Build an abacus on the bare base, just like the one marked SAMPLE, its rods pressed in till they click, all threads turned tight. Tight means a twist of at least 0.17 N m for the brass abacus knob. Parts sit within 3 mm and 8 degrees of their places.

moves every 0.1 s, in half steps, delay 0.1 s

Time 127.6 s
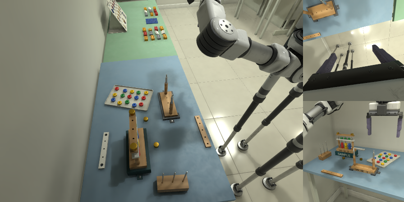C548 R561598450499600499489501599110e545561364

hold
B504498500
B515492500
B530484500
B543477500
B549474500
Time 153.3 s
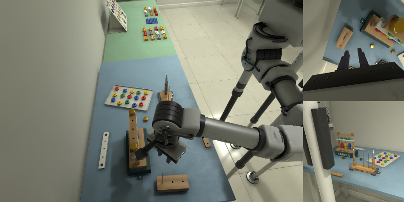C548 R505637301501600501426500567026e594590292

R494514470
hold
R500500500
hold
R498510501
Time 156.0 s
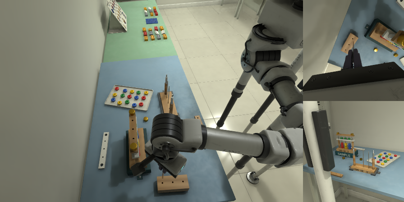C548 R504634296500600500426500567004e593589292

R494488606500498500500e479468505
R492506613502496499500e474488505
R492514613e466498505
R492516613e460504505
R494514612500498500500
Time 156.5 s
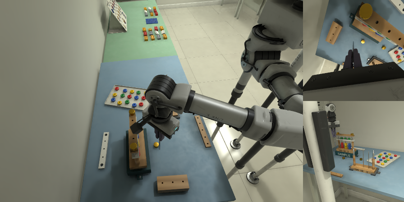C548 R502631322500600500425500566004e587582294

R496516611
R496516611502498499500
R498514611502498499500
R504514611
R512514610500498500500
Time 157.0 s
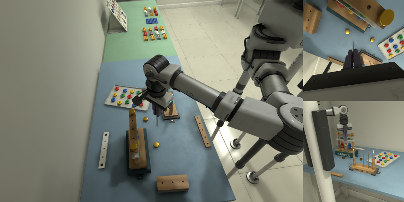C548 R500635351500600500424500565004e572582297

R520514609
R535514604502498499500
R551516595502498499500
R568522581
R573532566500498500500
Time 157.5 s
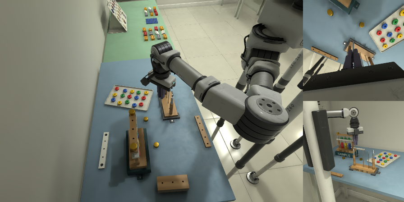C548 R507639379500600500422500563004e558580304

R553546543
R526550521
R507534508
hold
hold
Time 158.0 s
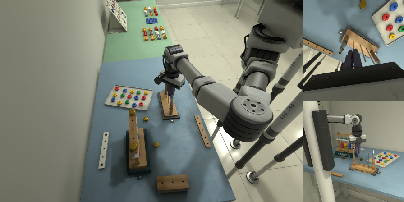C548 R518649389500600500422500563004e553583306

hold
R499502498
R502506499
R502510499
R500512500
R500512500
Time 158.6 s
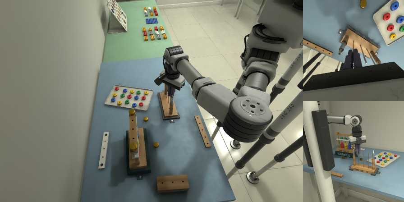C548 R518650389500600500422500563004e553584306

R500510500
R500510500
R500510500
R500510500
R500510500
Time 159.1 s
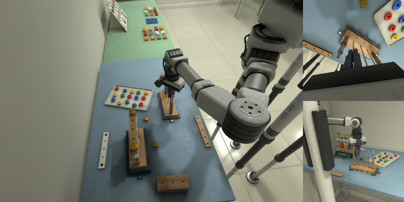C548 R518653389500600500422500563004e553585306

R500510500
R500510500
R500510500
R500514500
R500518500
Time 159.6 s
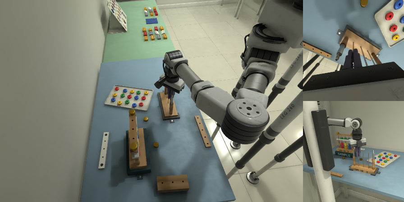C548 R518654389500600500422500563004e553586306

R498502501
R500500500
hold
hold
hold
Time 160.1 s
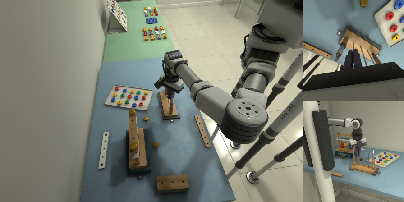C548 R518655389500600500422500563004e553586306

hold
R500500500500500500514
R502500499
hold
hold
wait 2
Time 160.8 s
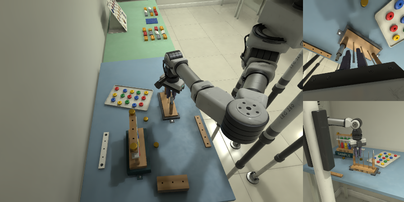C548 R519655389500600500422500563018e553586306

hold
R500484500
R500456500
R498426501
R497410503502500499517
R482426515502502499500
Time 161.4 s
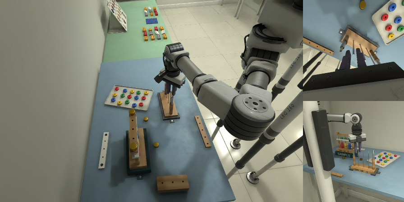C548 R518644389500600500422500563018e554582306

R460462531
R441504543500504500500
R432538549500504500500
R428558543500504500500
R426566536500504500500
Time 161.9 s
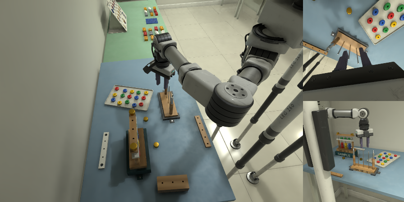C548 R506641398500600500424500565035e544579314

R421566523501504502500
R418566509501504502500
R419568498501504502500
R422572493501504502500
R438568492501504502500
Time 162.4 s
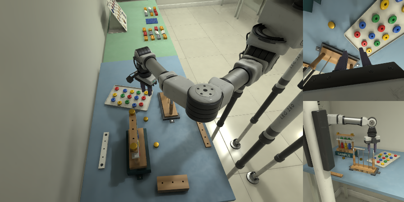C548 R486658401501600500426500567035e532588324

R461562492
R482544496
R493520498
hold
hold
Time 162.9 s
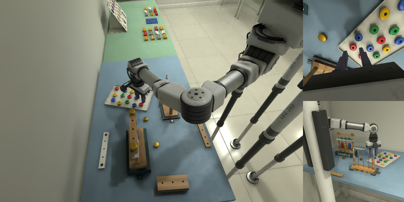C548 R478670400500600500427500569035e529595327

R499520498
R501538497500502500500
R502542499
R500532500
R500520500
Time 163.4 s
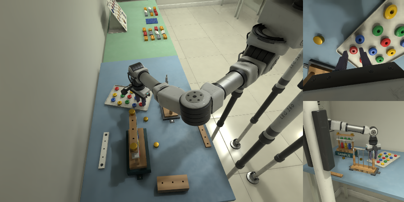C548 R478676400500600500428500569035e529598327

hold
hold
R500498500500500500486
R500500500
hold
hold
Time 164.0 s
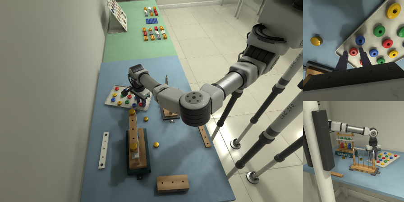C548 R478678400500600500428500569028e529599327

hold
hold
R504468499500494500494e506492492
R508436497500486500500
R523416494500474500500
R539418489500464500500
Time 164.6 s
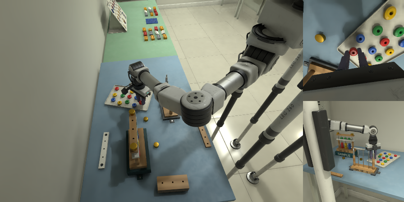C548 R479672399500600501425500566024e530597326

R552426484499460498500
R559436482499460498500
R564444482499460498500
R566448482502460499500
R568450481501460497500
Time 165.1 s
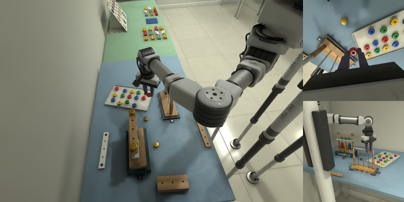C548 R492653396499600500407499537024e538586318

R569450481499460498500
R573448479499460498500
R573452479499460498500
R568466481499466498500e545480472
R556480485499474498500
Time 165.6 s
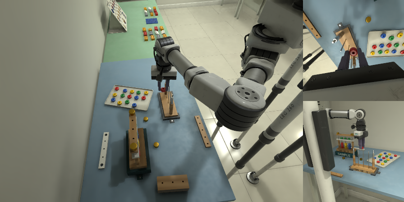C548 R511640391499600500400499501024e550577309

R533492491499486498500
R511498496
hold
hold
hold
